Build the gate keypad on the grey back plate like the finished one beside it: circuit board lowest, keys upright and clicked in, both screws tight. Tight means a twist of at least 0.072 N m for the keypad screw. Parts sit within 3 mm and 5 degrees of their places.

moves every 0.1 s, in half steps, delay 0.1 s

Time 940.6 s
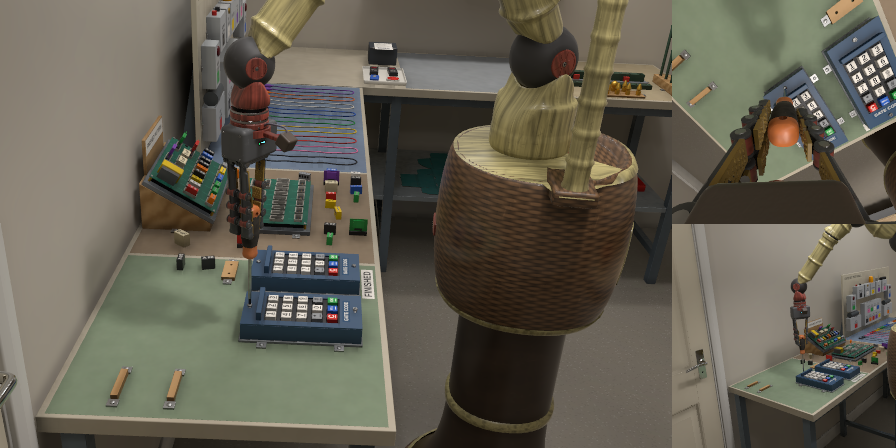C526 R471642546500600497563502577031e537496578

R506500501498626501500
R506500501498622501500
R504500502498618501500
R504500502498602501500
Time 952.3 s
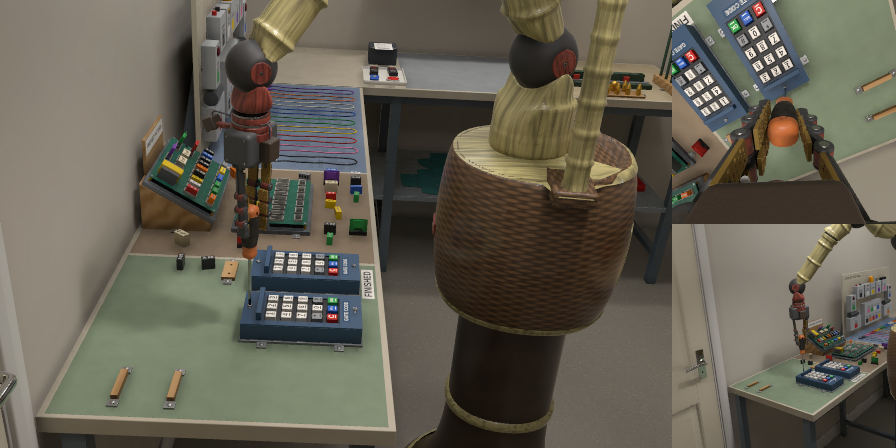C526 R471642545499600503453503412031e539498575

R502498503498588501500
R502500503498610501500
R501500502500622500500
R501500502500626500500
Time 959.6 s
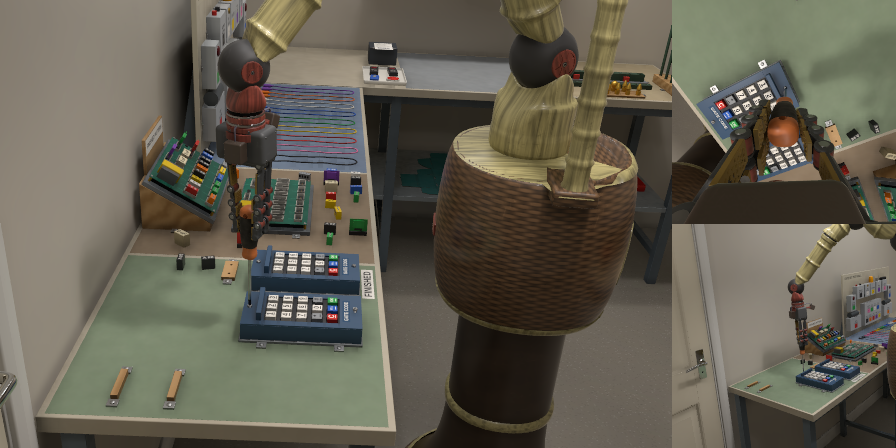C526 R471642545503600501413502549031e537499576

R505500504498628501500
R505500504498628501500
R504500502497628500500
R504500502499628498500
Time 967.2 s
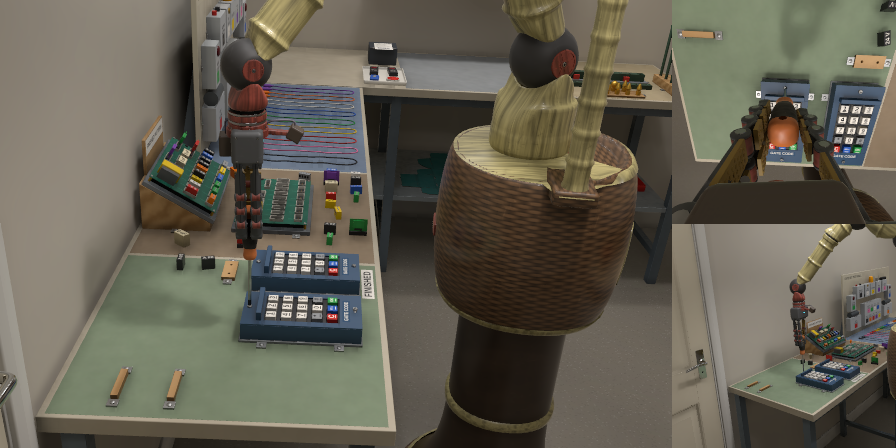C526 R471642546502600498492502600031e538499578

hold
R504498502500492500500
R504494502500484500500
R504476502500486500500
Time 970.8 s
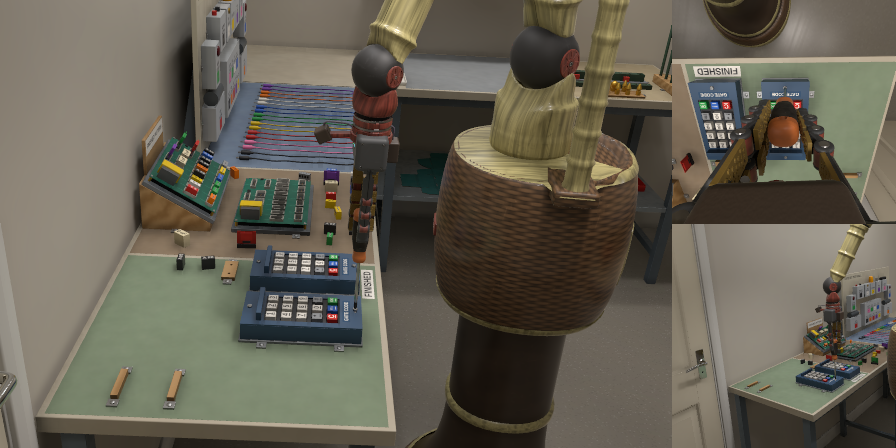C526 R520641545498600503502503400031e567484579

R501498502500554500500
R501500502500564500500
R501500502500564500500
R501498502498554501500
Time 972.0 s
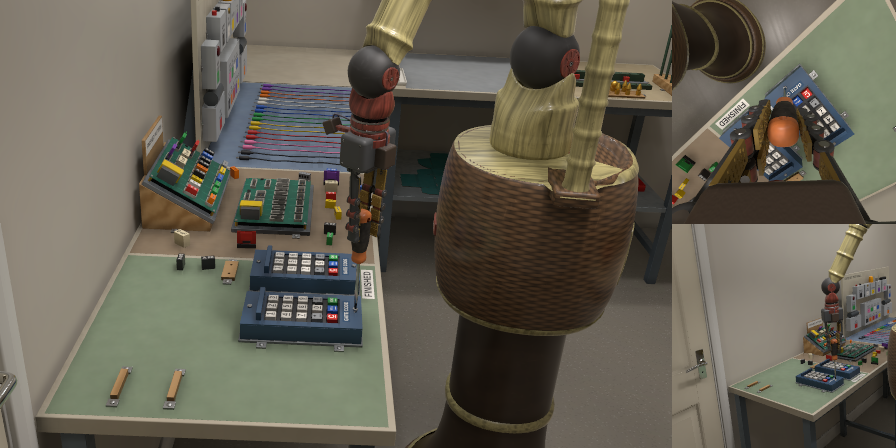C526 R520641545500600504432503427031e566485578

R501500504498618501500
R500500503498622501500
R500500503498622501500
R501500502500622500500
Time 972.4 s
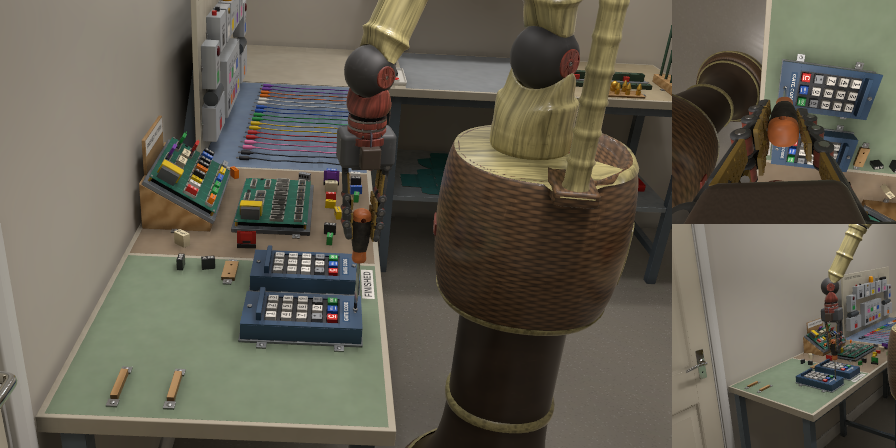C526 R520641545502600502400502494031e566485579

R502500503498622501500
R502500503498622501500
R504500505498622501500
R502500503498622501500
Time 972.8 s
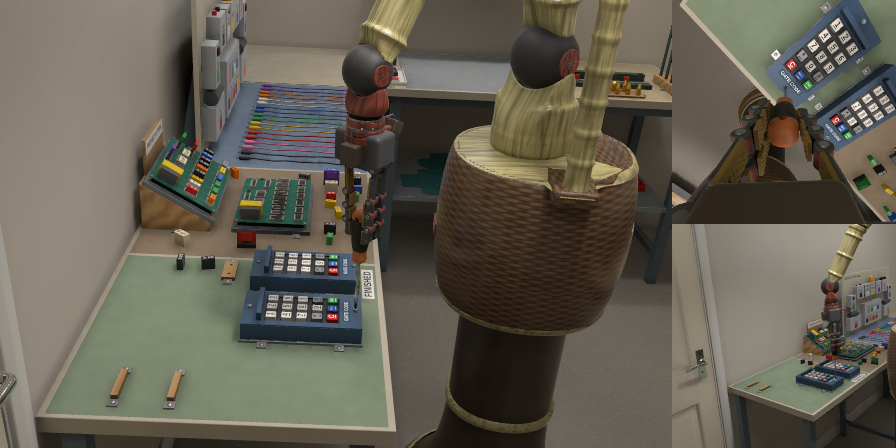C526 R519641546503600500429502570031e566485579

R502500503498622501500
R502500503498622501500
R504500502498622501500
R504500502498622501500
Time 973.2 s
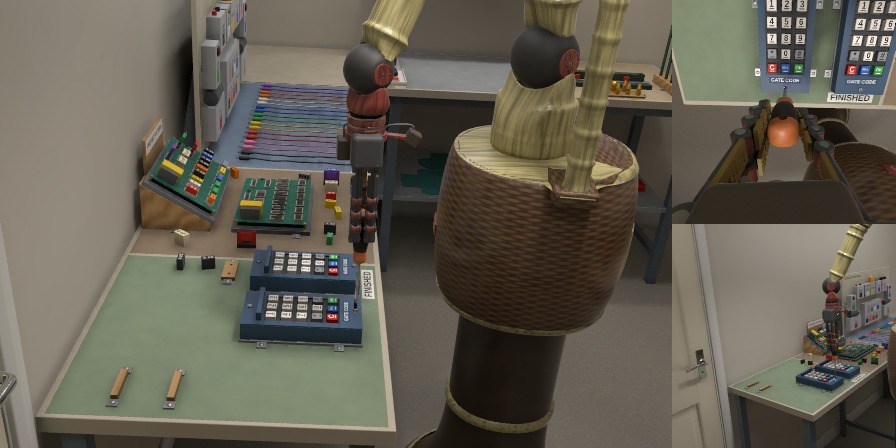C526 R520641546502600498505502600031e566485580

R504500502498622501500
R504500502498620501500
R504500502498618501500
R504500502498612501500
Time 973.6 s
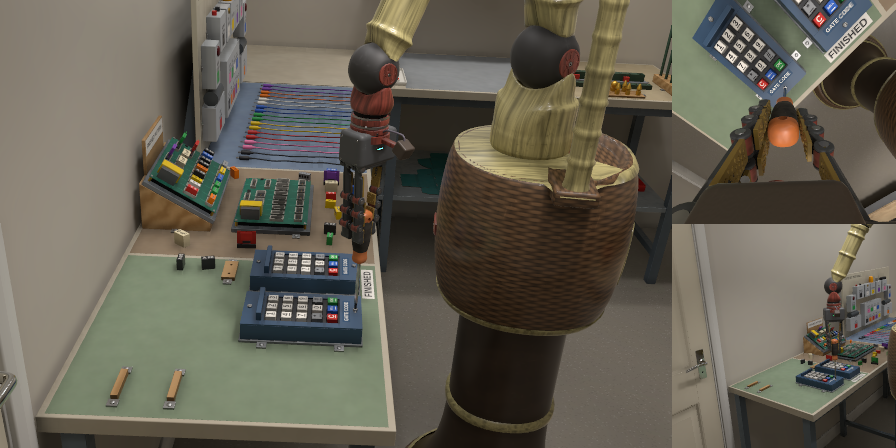C526 R520641546500600497578502563031e567484581

R503500500498598501500
R503500500498578501500
R503500500498546501500
R503500500498518501500
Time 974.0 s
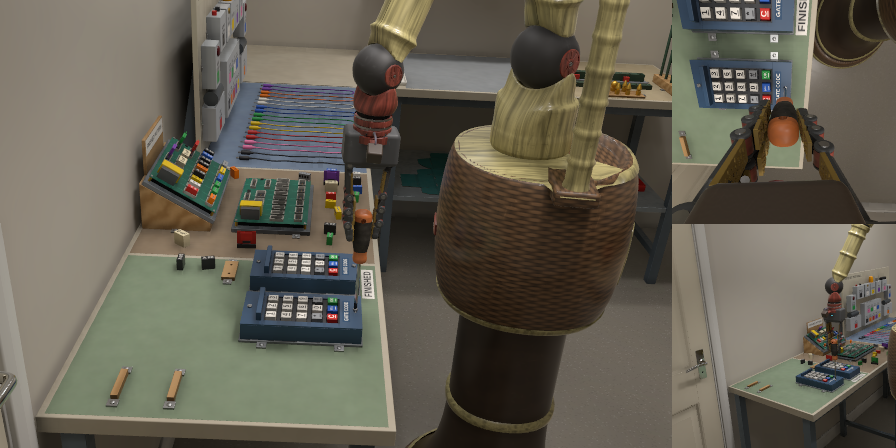C526 R520642546498600499600502500031e568484580

hold
hold
R501494502498492501500
R501488502498480501500
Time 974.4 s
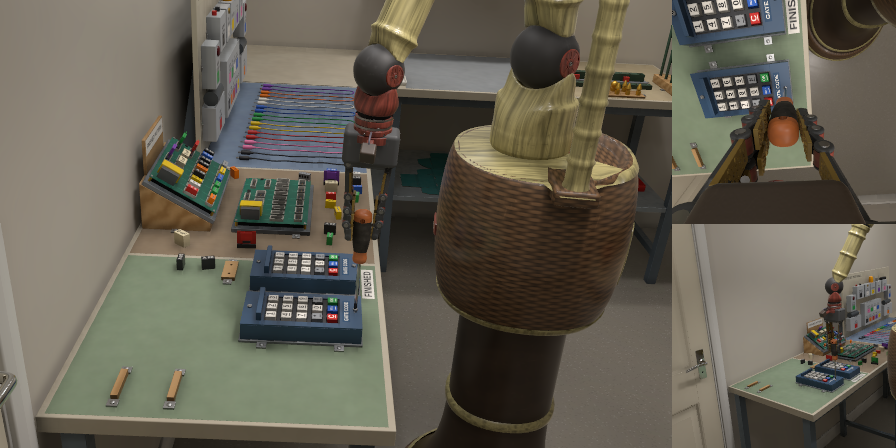C526 R520642546497600499600502492031e568484580

R501486502500450500500
R502490503500418500500
R502496503500394500500
R500496503500384500500
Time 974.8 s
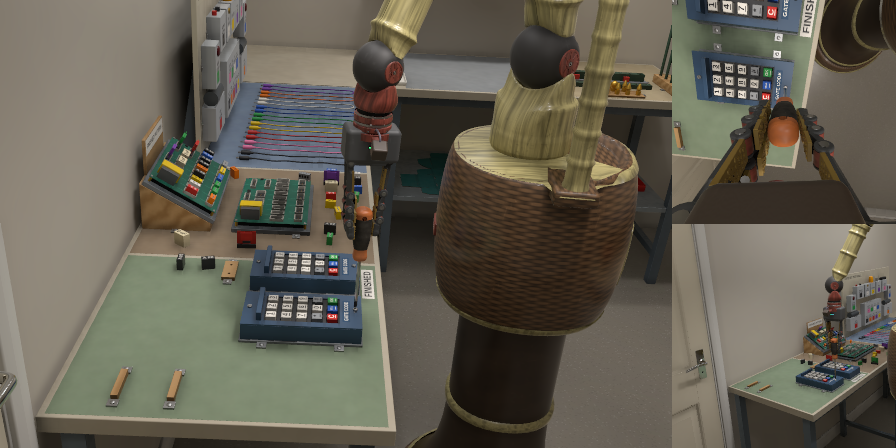C526 R520640546498600498597502523031e568483581

R500496503500378500500
R500496503500378500500
R501498502500378500500
R503496500501378502500
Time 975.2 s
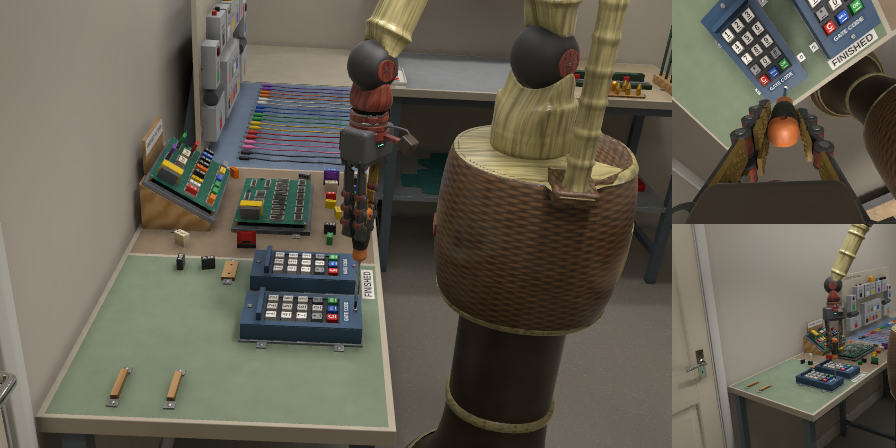C526 R520640546501600497549503587031e567484582

R503496500501376502500
R501496502501376502500
R501496502502378499500
R503498500502378499500
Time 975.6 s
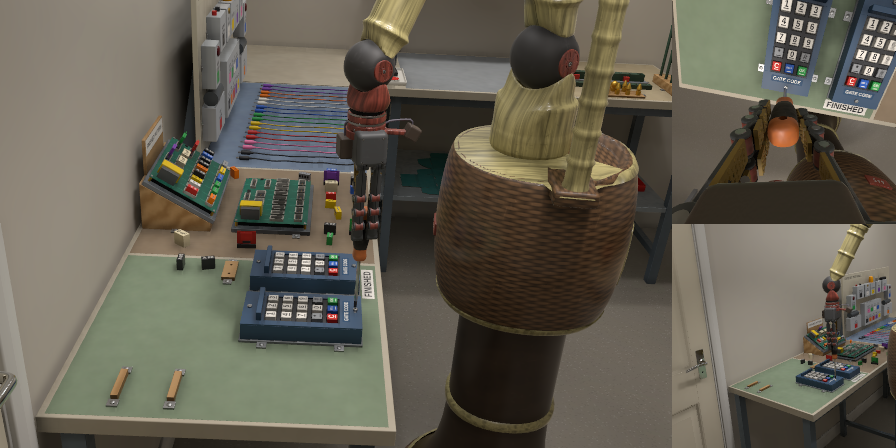C526 R519640546502600498468502595031e567485581

R502496499500376500500
R503496500500376500500
R503496500500378500500
R503496500501378502500
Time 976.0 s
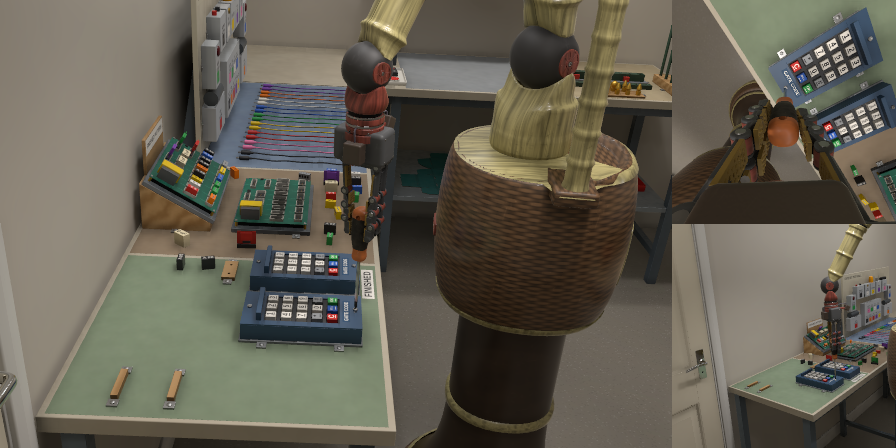C526 R519640545503600501408503538031e566485580

R503496500501378502500
R504496502500378500500
R506496501500378500500
R504496502500378500500
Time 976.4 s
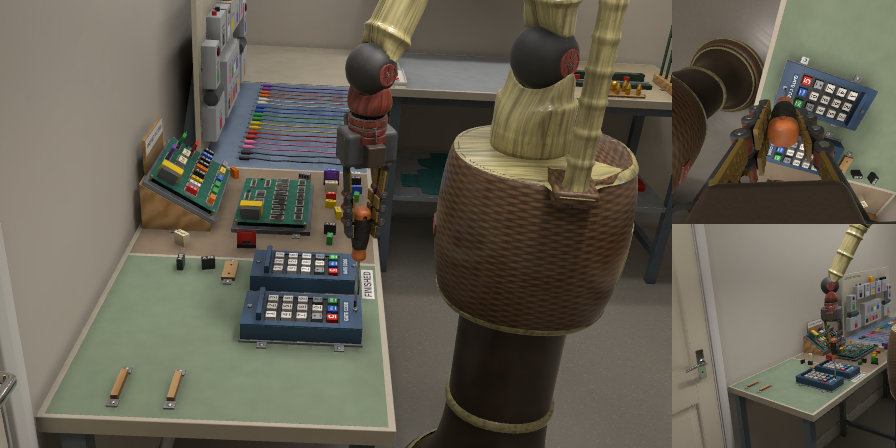C526 R520640545501600503410503456031e567485579

R504496502500384500500
R504496502500392500500
R504496502500410500500
R504496502500428500500
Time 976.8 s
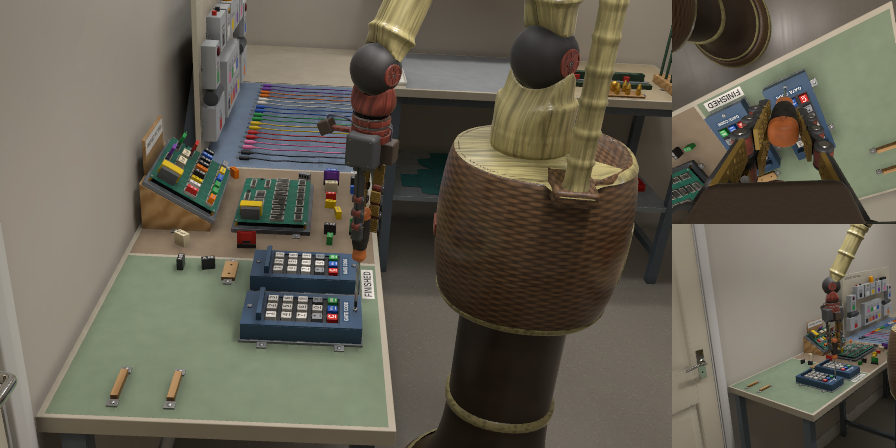C526 R520640545499600503469502405031e568485579

R504498502500458500500
hold
R501496502
R501496502500500500500
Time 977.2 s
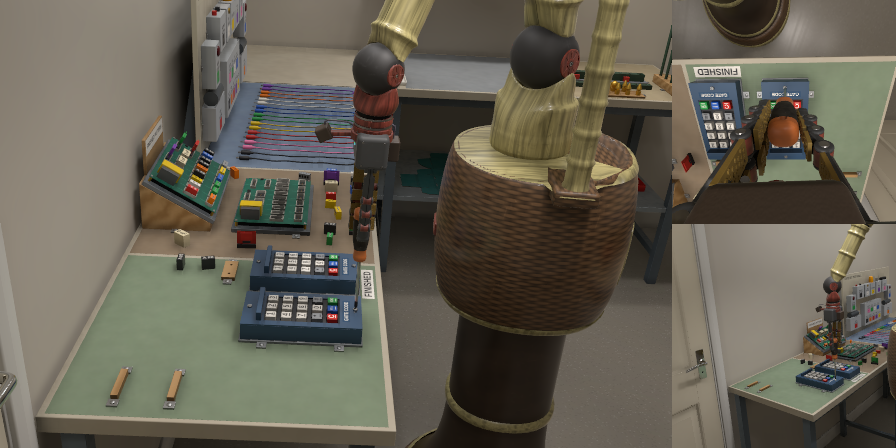C526 R520640545498600502502502400031e568484579

hold
hold
hold
R502502503
R502506503500504500500
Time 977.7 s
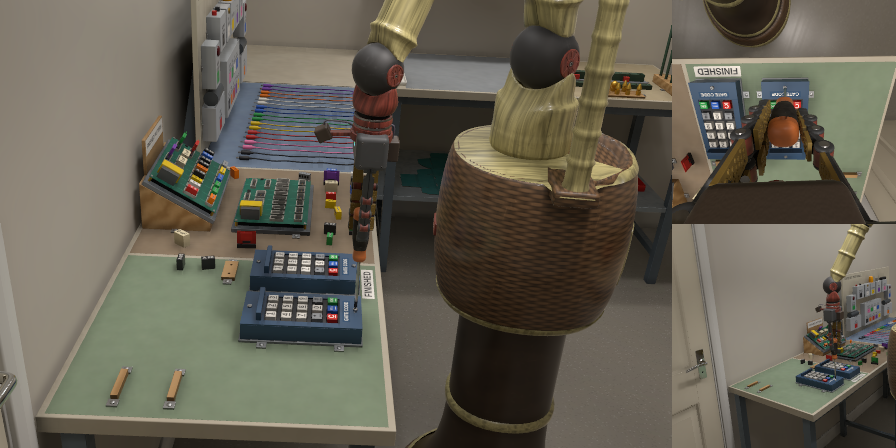C526 R520640545498600502502502400031e568484579

R502506503500528500500
R501500502498556501500
R501498502498588501500
R501500502498610501500e487504492
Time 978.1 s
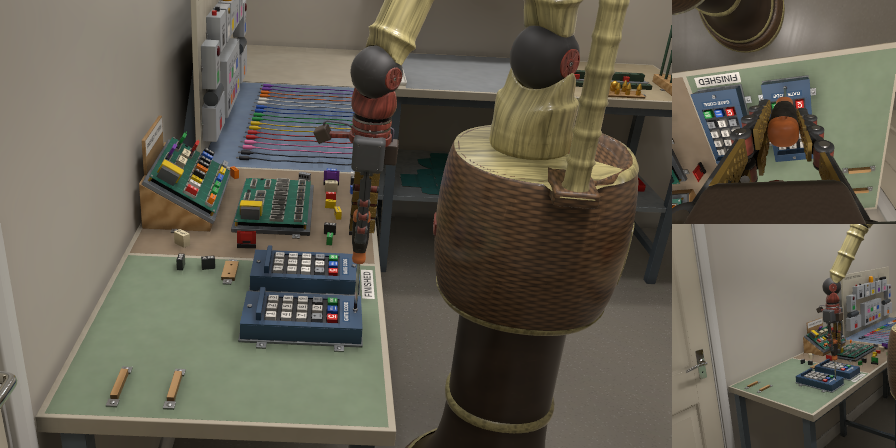C526 R520642545499600503484503401031e567485579

R501500502498622501500
R501500502498624501500
R501500502500626500500
R502500503500626500500
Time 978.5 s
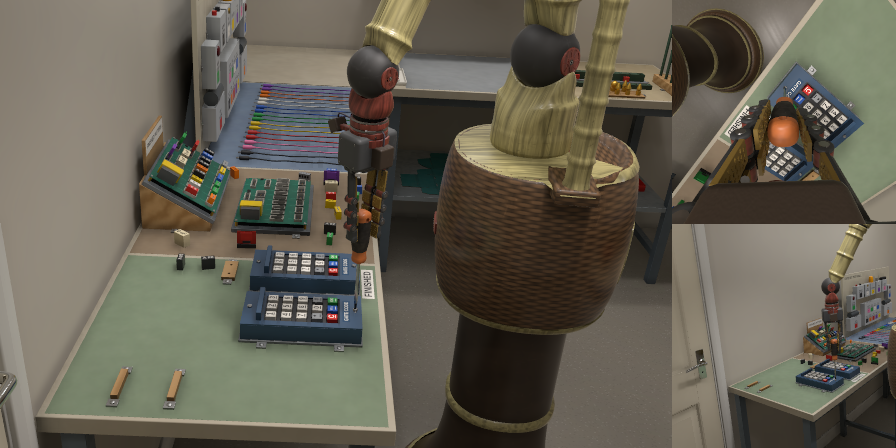C526 R520642545501600503418503442031e566485578

R502500503498626501500
R504500505498626501500
R504500505498626501500
R504500505500626500500
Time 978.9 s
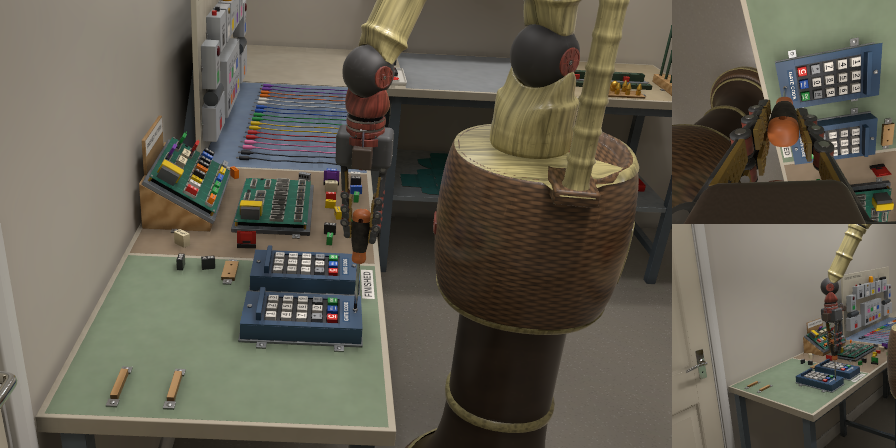C526 R519642545503600501403502525031e565486579

R502500503500626500500
R502500503500626500500
R505500504500626500500
R505500504498626501500
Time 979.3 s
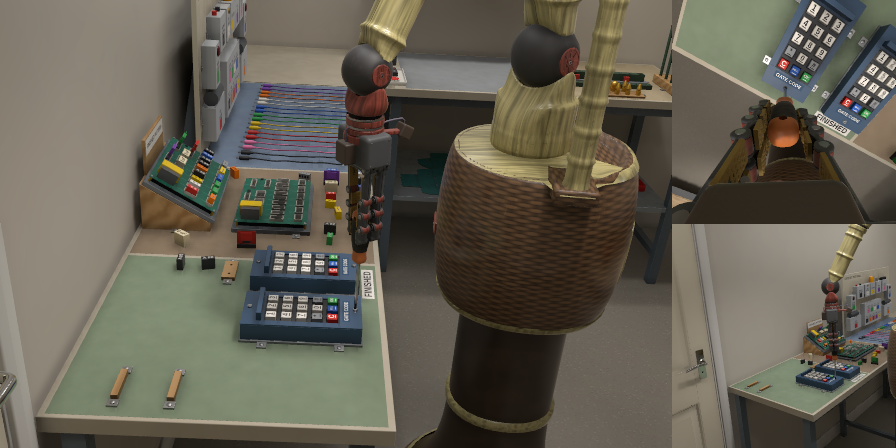C526 R519642546503600499457502590031e565485580

R505500504498626501500
R505500504500626500500
R504500502500626500500
R506500501500624500500
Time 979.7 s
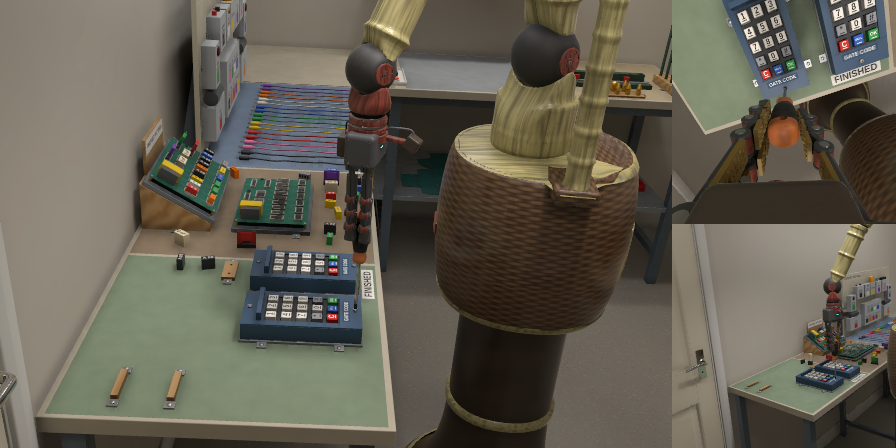C526 R520642546501600497541502591031e566485581

R506500501498622501500
R506500501498616501500
R504500502498602501500
R504500502497582500500
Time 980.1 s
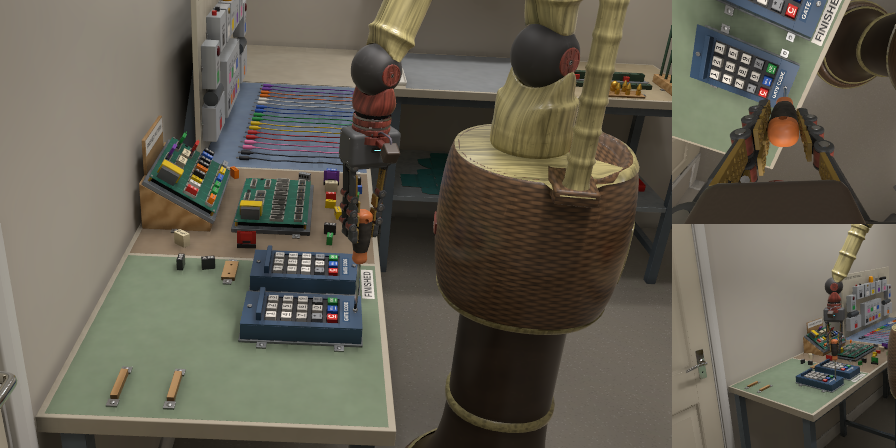C526 R520642546498600498595502530031e567484580

R504500502497550500500
hold
hold
hold
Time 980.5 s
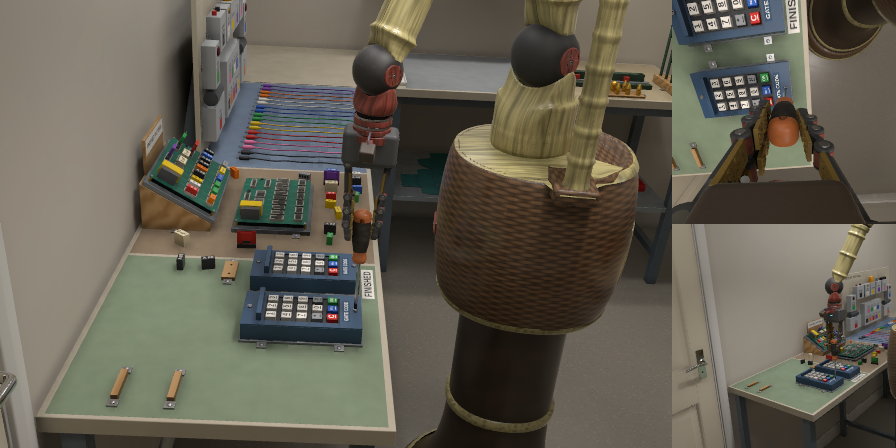C526 R520642546498600498600502492031e567484580

R504494502500492500500
R504488502500478500500
R502488503500448500500
R502492503500418500500
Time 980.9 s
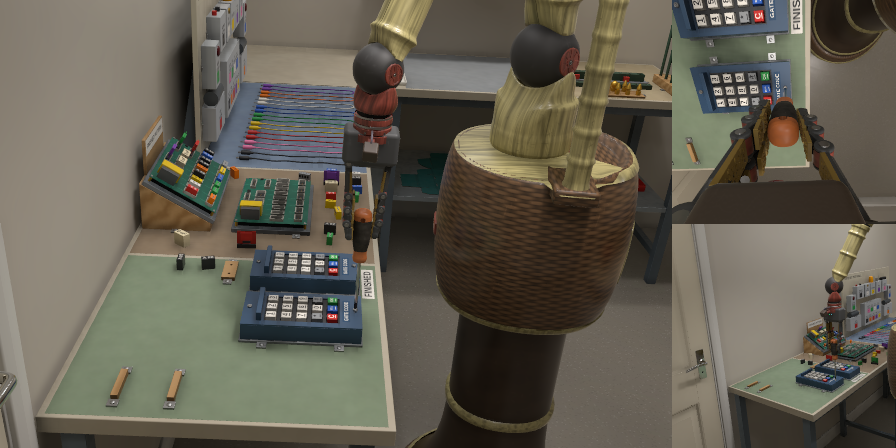C526 R520641546498600498600502501031e568484581

R502496503500396500500
R500496503500384500500
R500496503500378500500
R501496502500378500500
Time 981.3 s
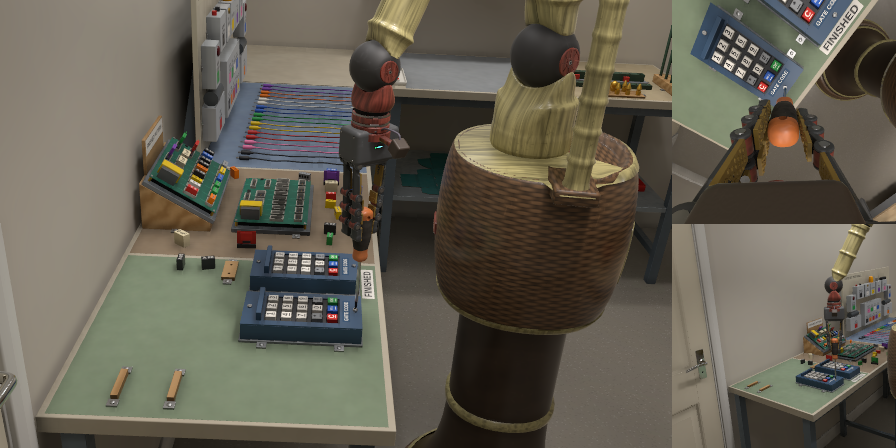C526 R520640546500600497574502567031e568484581

R501496502500378500500
R501496502501378502500
R501496502501376502500
R503496500500376500500
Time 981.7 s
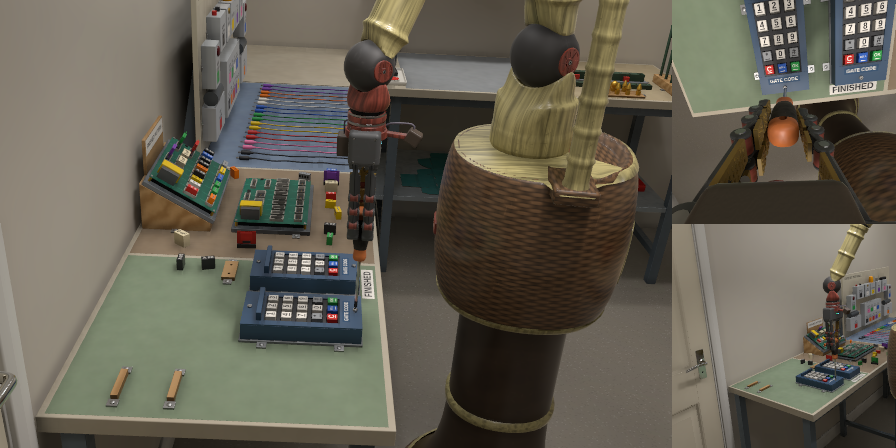C526 R520640546502600498499502600031e567484581

R503496500500376500500
R500496500500378500500
R500496500501378502500
R502496499501378502500
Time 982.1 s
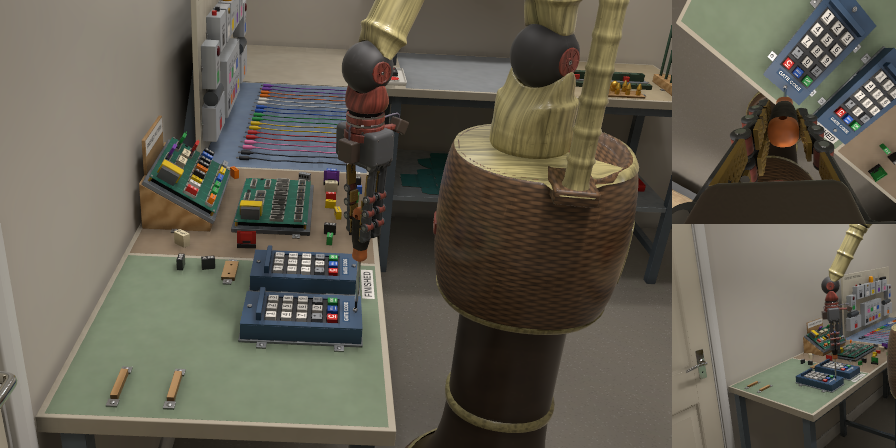C526 R519640546503600500424503565031e566485580

R504496499500376500500
R504496502500376500500
R504496502500378500500
R504496502501378502500
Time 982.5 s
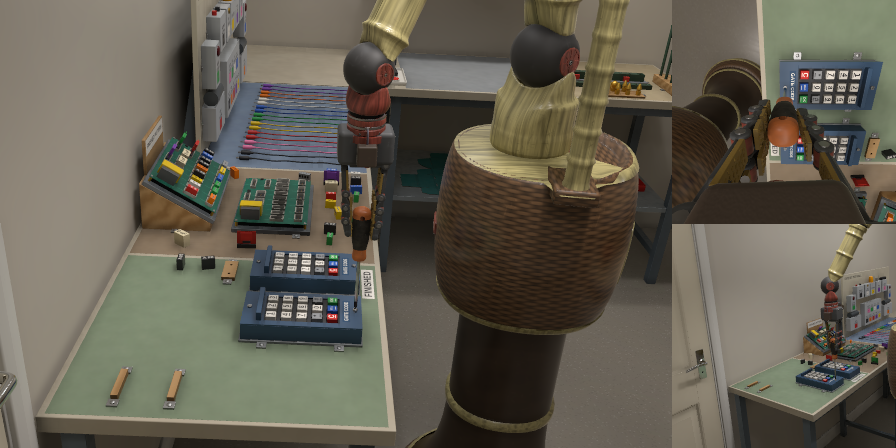C526 R520640545502600502401502486031e566485579

R503496500501378502500
R503496500500378500500
R504496502500384500500
R504496502500394500500
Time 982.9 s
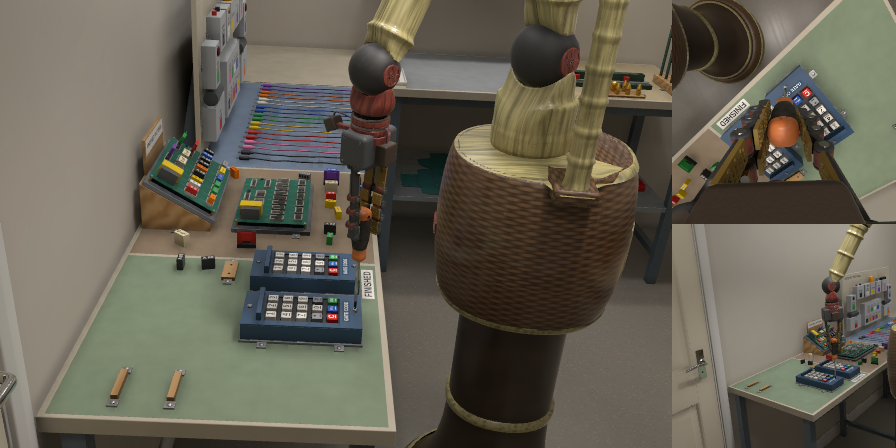C526 R520640545500600503444502417031e567485579

R504496502500410500500
R504496502500428500500
R504498502500458500500
hold
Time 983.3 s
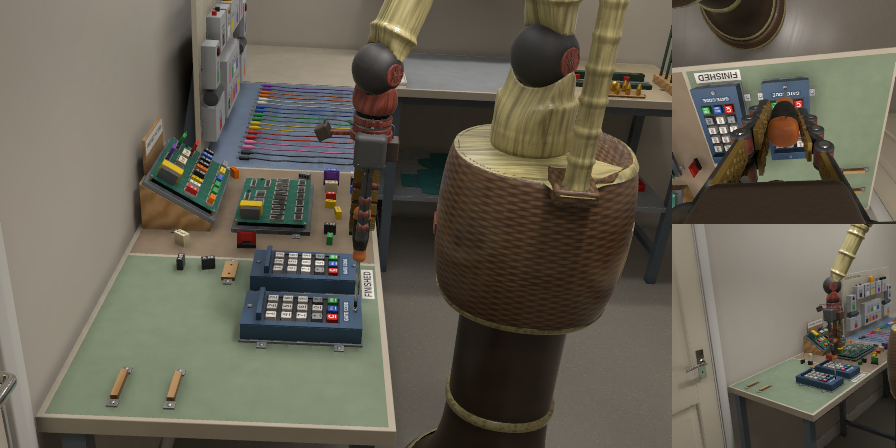C526 R520640545498600502499502400031e568484579

R501496502500498500500
hold
hold
hold
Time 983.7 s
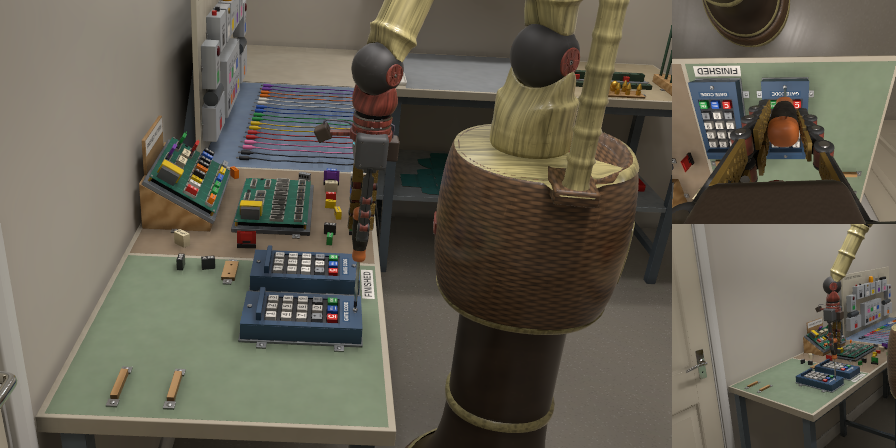C526 R520640545498600502502502400031e568484579

R504504502
R504508502500504500500
R504508502500526500500
R501500502500554500500
R501500502498588501500
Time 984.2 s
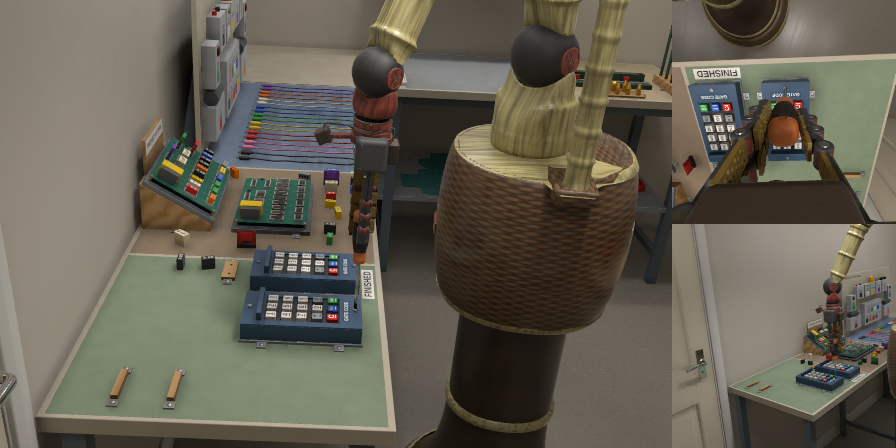C526 R520642545498600503496503400031e567485579

R502500503498610501500
R500500503500622500500
R500500503500626500500
R500500503500628500500
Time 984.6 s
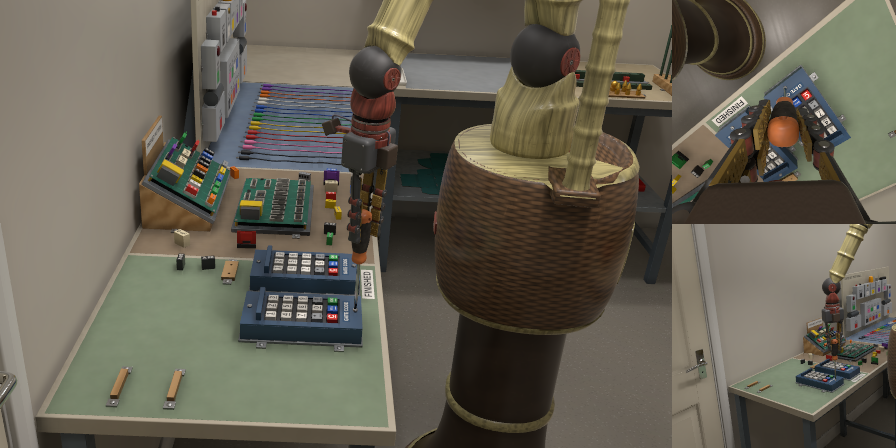C526 R520642545500600503434502425031e566485578

R502500503498628501500
R504500505498628501500
R504500505500626500500
R502500503500626500500
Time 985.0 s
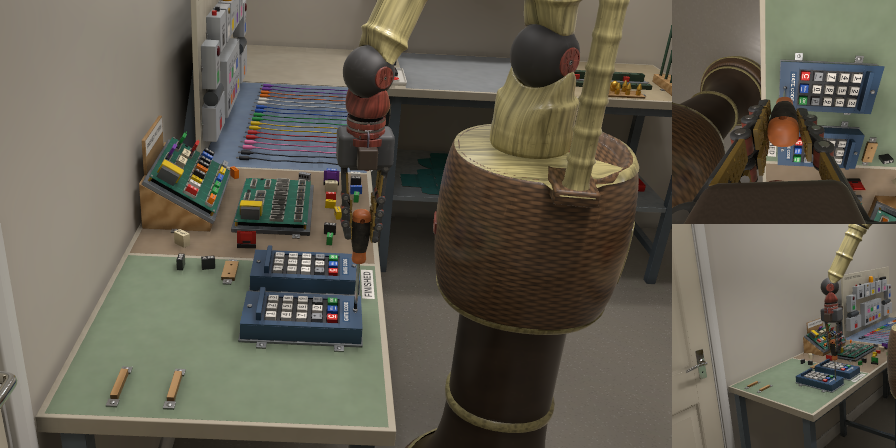C526 R520642545503600502400503503031e566486579

R502500503500626500500
R504500505500628500500
R504500505500628500500
R505500504500628500500
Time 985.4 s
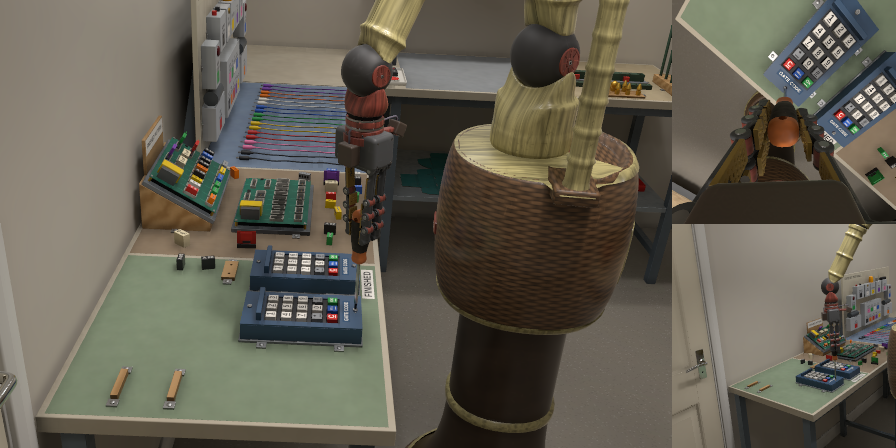C526 R519642546503600499438502578031e565486580

R505500504500626500500
R505500504498626501500
R505500504498626501500
R505500504500628500500
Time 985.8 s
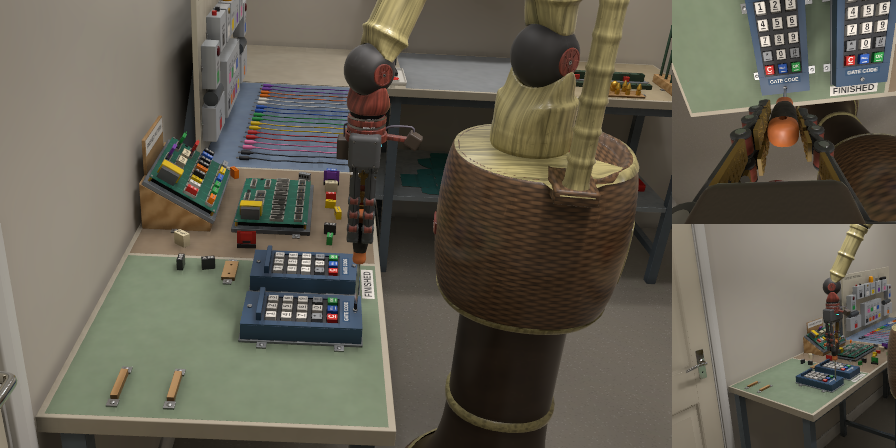C526 R520642546502600497519502598031e566485581

R504500502500628500500
R506500501500624500500
R506500501498616501500
R506500501498602501500
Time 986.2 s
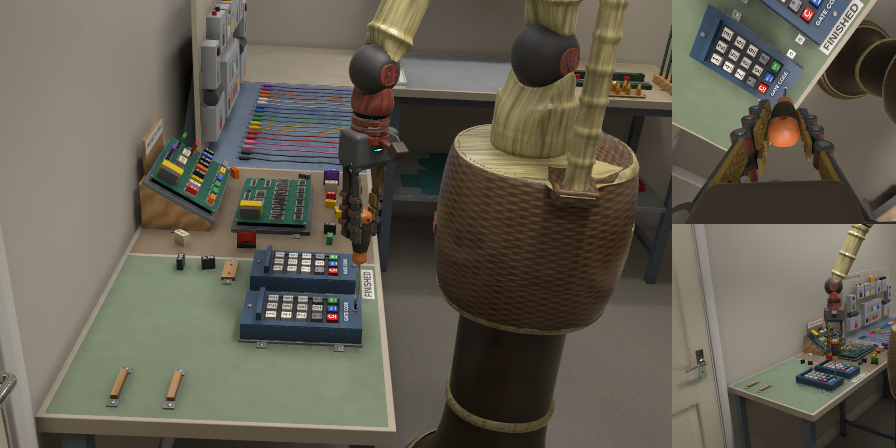C526 R520642546499600498587502549031e567484581

R504500502497584500500
R501500502499550498500
R501500502499520498500
hold
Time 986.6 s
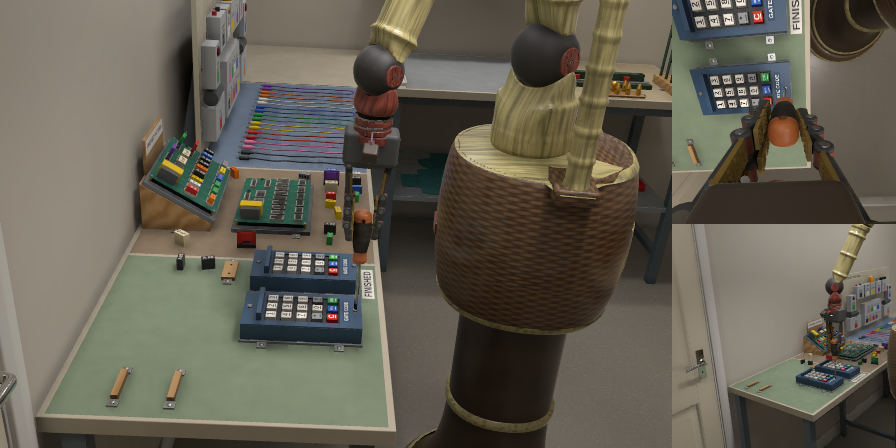C526 R520642546498600498600502494031e567484580

R504500502498502501500
hold
hold
hold
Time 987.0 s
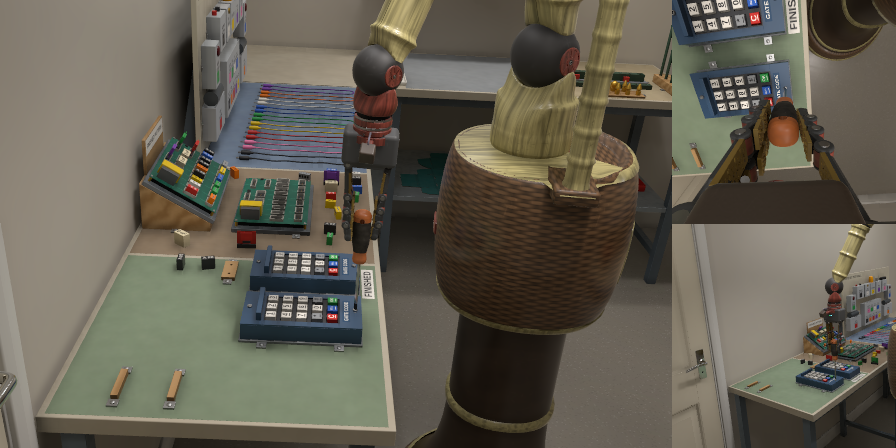C526 R520642546498600498600502492031e568484580

R503494500500492500500
R504488502500478500500
R502488503500448500500
R502490503500420500500
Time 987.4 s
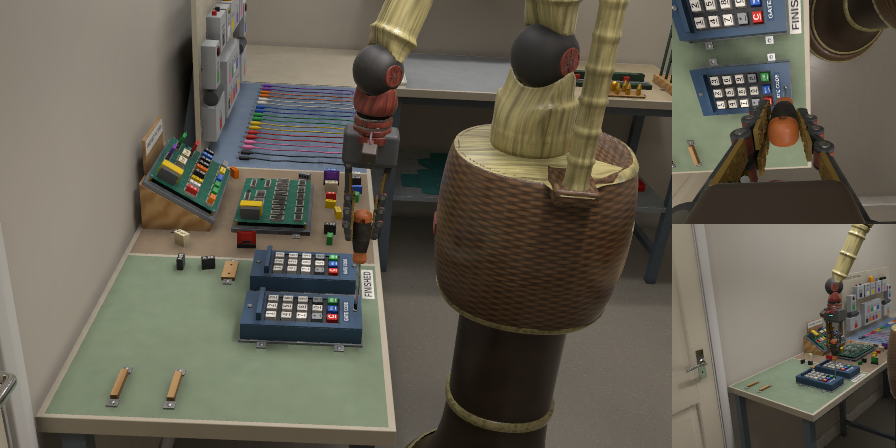C526 R520641546498600499600502498031e568484580

R502496503500396500500
R500496503500384500500
R500496503500378500500
R498496501500378500500
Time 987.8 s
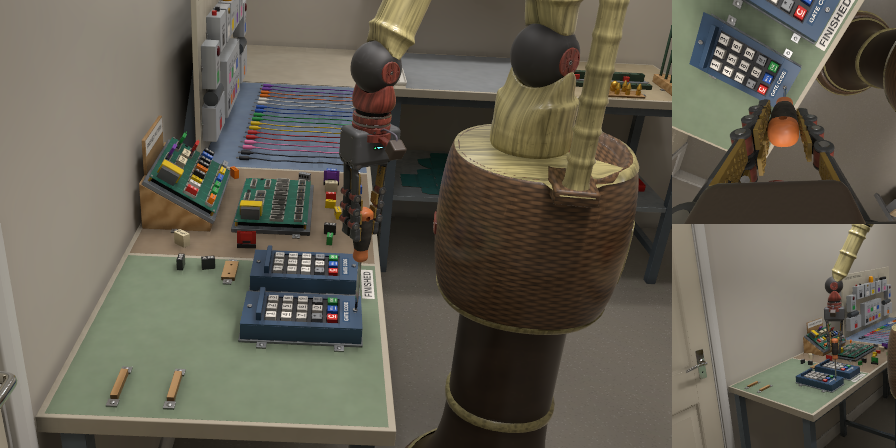C526 R520641546500600497580502559031e568484581

R501496502500378500500
R503496500500378500500
R503496500500376500500
R501498502500376500500
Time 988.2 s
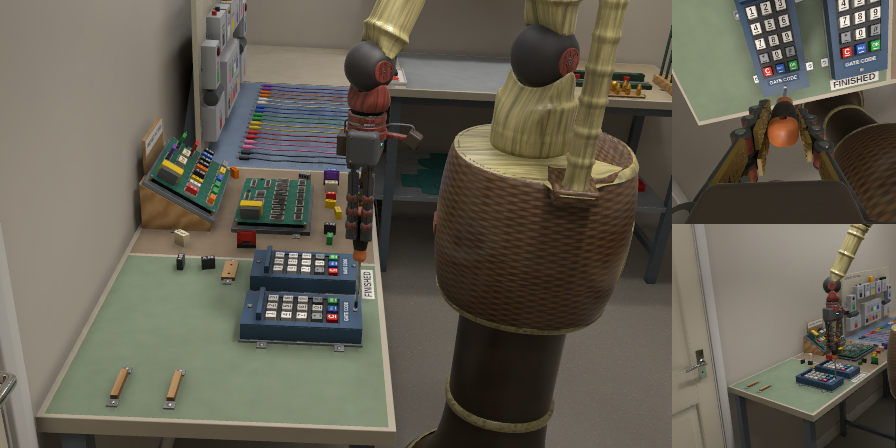C526 R520641546502600497509502600031e567484581

R501498502501378502500
R501496502501378502500
R503496500501376502500
R503496500500376500500
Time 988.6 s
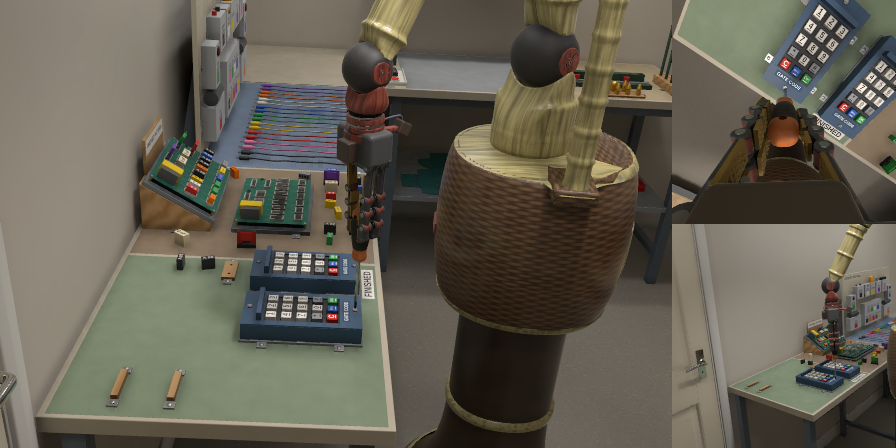C526 R519641546503600500432502573031e566485580

R504498502500378500500
R503496500500378500500
R504496502500378500500
R503496500501378502500
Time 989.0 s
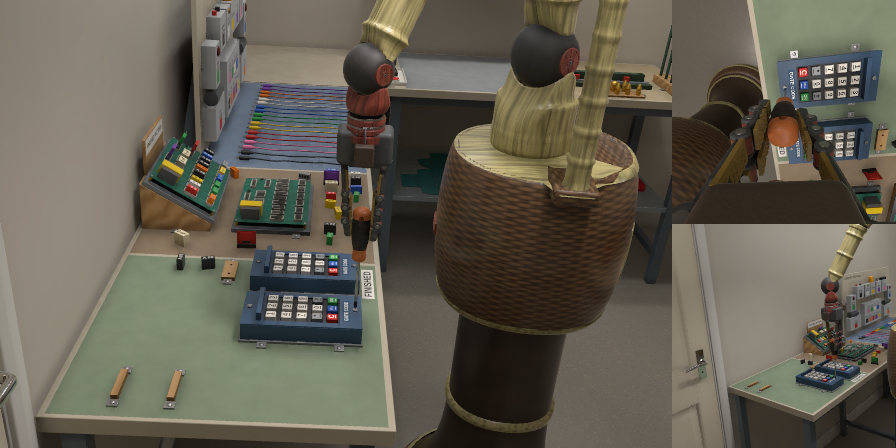C526 R520641546502600502400502497031e567485580

R506496501501378502500
R506496501501378502500
R504496502500384500500
R504496502500392500500
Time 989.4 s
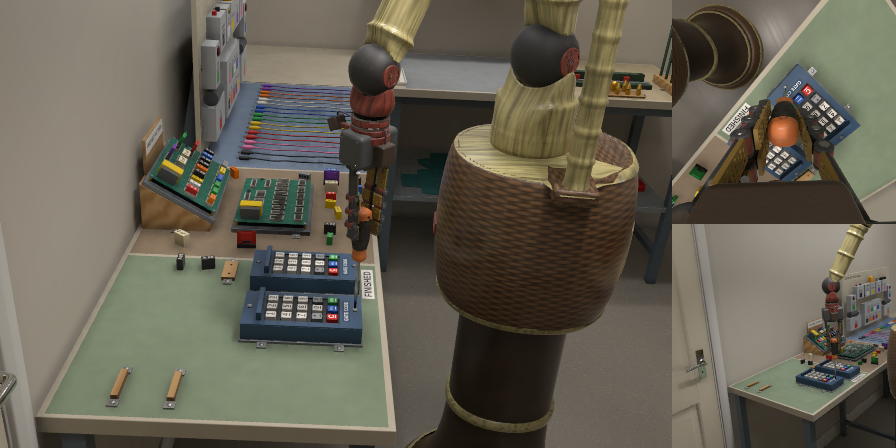C526 R520641545500600503436502423031e568485579

R501496502500410500500
R503496500500428500500
R503496500500458500500
R504496502
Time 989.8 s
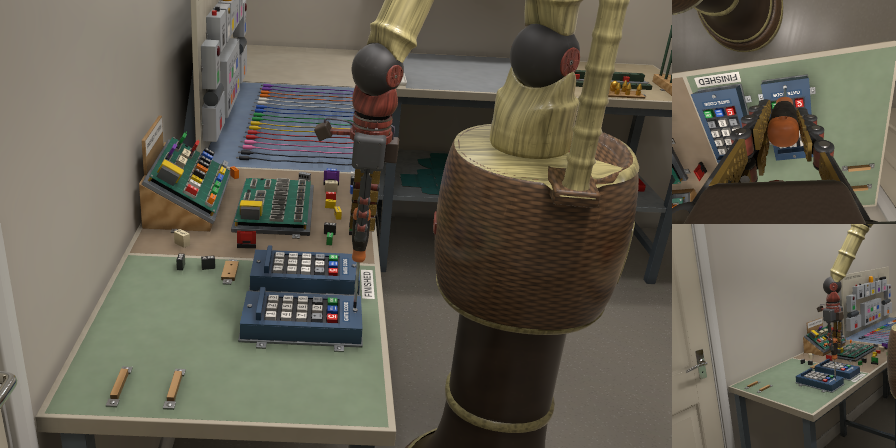C526 R520641545498600502495502400031e568484579

R502496503
R502496503500500500500
hold
hold
